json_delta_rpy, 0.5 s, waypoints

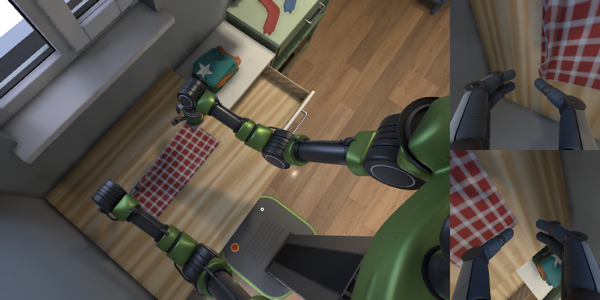R 665 -142 874, 48 -3 -88, 83 -31 46, 36, tips 0 -27 145, 12 26 147, -12 26 147. L 653 255 868, 53 0 -85, -84 16 -52, 31, tips 0 24 146, 12 -23 147, -12 -23 147. Base. Camera 285 133 1918, 15 -24 -96, -79 -61 3

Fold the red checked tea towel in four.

{"right": {"position": {"x": 7.5, "y": 7.1, "z": -14.5}, "rotation": {"roll": 11.0, "pitch": 13.0, "yaw": -29.3}, "thumb": {"thumb_x": 0.0, "thumb_y": -0.1, "thumb_z": 0.0}, "index": {"index_x": 0.0, "index_y": 0.2, "index_z": 0.0}, "middle": {"middle_x": 0.0, "middle_y": -0.5, "middle_z": 0.6}}, "left": {"position": {"x": -3.9, "y": -7.9, "z": -18.4}, "rotation": {"roll": -0.5, "pitch": 2.3, "yaw": 1.2}, "thumb": {"thumb_x": 0.0, "thumb_y": 0.3, "thumb_z": -0.7}, "index": {"index_x": 0.0, "index_y": 0.5, "index_z": 0.3}, "middle": {"middle_x": 0.0, "middle_y": 0.2, "middle_z": 0.1}}, "base": {"forward": -0.2, "left": 0.0, "turn_left": 0.0}}
